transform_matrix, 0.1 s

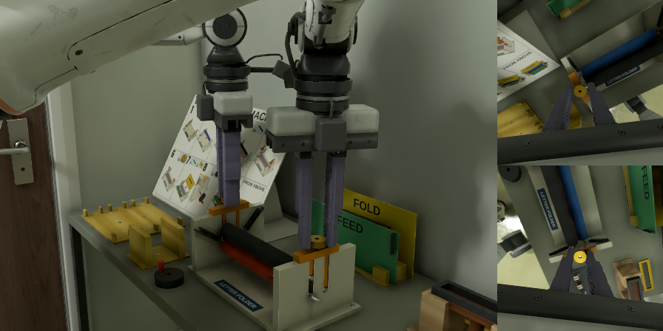R 525 -237 867, 0 0 -100, 80 -60 0, 23. L 567 -36 867, 0 0 -100, -54 -84 0, 31. Base. Camera -12 -613 1140, 71 65 -27, 68 -74 0
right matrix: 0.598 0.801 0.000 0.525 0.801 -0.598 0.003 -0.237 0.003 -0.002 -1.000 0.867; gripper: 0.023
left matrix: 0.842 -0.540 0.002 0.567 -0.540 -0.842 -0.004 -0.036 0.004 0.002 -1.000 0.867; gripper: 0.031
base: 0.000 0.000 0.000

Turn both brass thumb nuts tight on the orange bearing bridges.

right matrix: 0.593 0.805 0.000 0.525 0.805 -0.593 0.003 -0.238 0.003 -0.002 -1.000 0.866; gripper: 0.038
left matrix: 0.842 -0.539 0.003 0.568 -0.539 -0.842 -0.004 -0.036 0.005 0.002 -1.000 0.867; gripper: 0.032
